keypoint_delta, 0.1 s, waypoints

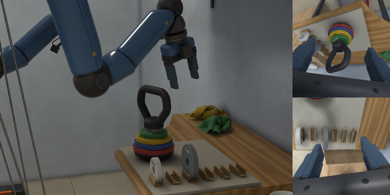R 113 274 1446, 21 96 18, 80 -27 54, 70. L -184 285 1642, 41 90 -16, 30 3 95, 94. Base. Camera 580, 0 22 98, 100 1 0

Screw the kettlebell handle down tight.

done
